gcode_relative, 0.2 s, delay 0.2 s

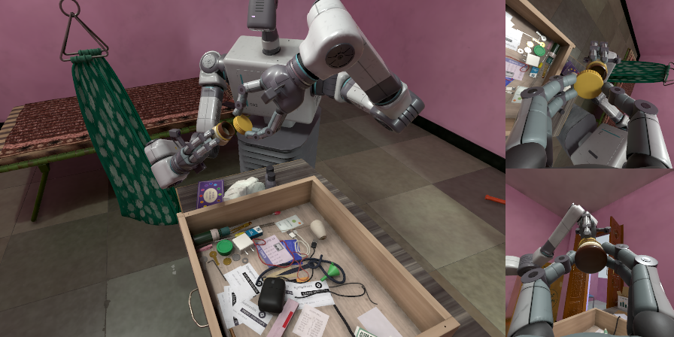R 699 88 340, -1 74 67, 98 -11 14, 34, tips 0 -26 145, 12 24 146, -12 26 146. L 696 159 387, 4 -70 -71, -18 -71 68, 35, tips 0 26 145, 12 -27 147, -12 -26 147. Camera 1211 411 673, -74 -34 -58, -41 91 -3

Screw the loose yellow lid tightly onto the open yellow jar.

T1 G91 G1 X0.0 Y0.0 Z0.0 A0.0 B0.0 C0.0 S18.6
T2 G91 G1 X0.4 Y-0.9 Z0.4 A0.0 B0.0 C0.0 S19.7
T2 M100 (thumb) 0.0 0.1 -1.0
